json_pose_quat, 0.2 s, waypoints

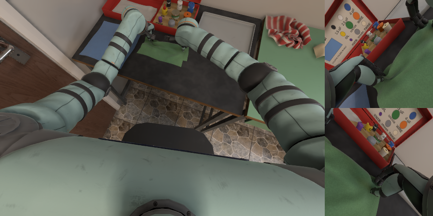R 618 -27 14, 0 0 -100, 98 -22 0, 15, tips 12 25 105, 18 53 106, 4 53 105. L 641 153 20, 0 0 -100, -97 23 0, 0, tips 10 -38 103, 19 -43 106, 4 -53 104. Base. Head 8 66. Camera 108 9 548, 29 6 -95, 14 -99 -2
{"right": {"position": [0.618, -0.027, 0.014], "rotation": [0.000, 0.782, 0.624, 0.003], "gripper": 0.015, "thumb": [0.012, 0.025, 0.105], "index": [0.018, 0.053, 0.106], "middle": [0.004, 0.053, 0.105]}, "left": {"position": [0.641, 0.153, 0.020], "rotation": [0.002, -0.622, 0.783, 0.001], "gripper": 0.000, "thumb": [0.010, -0.038, 0.103], "index": [0.019, -0.043, 0.106], "middle": [0.004, -0.053, 0.104]}, "base": [0.000, 0.000, 0.000], "head": [0.140, 1.152]}

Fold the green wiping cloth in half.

{"right": {"position": [0.619, -0.028, 0.010], "rotation": [-0.001, 0.782, 0.624, 0.001], "gripper": 0.006, "thumb": [0.012, 0.032, 0.105], "index": [0.018, 0.052, 0.105], "middle": [0.004, 0.047, 0.105]}, "left": {"position": [0.641, 0.154, 0.019], "thumb": [0.017, -0.066, 0.087], "index": [0.015, -0.020, 0.093], "middle": [0.004, -0.045, 0.101]}}
